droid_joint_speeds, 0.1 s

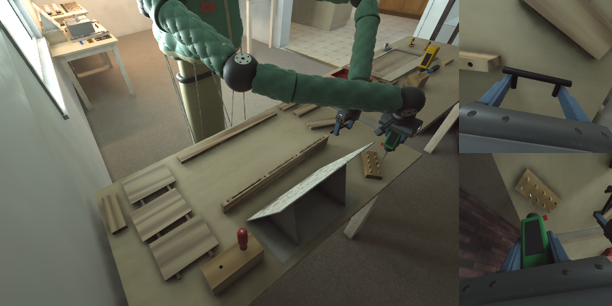R joints 73 -1 -84 47 93 -64 -49, 951 236 198, -1 44 -90, -100 -2 0, 42. L joints 80 48 -115 98 77 -59 50, 726 302 63, 0 0 -100, 8 100 0, 86. Torso joints 869. Base. Camera 1155 -610 782, -62 38 -69, 57 82 -7

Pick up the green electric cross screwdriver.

[-0.03, -0.02, 0.00, -0.04, -0.01, 0.01, -0.03, 0.71, 0.00, 0.00, 0.00, 0.00, 0.00, 0.00, 0.00, 0.31, 0.000, 0.000, 0.000, 0.00]
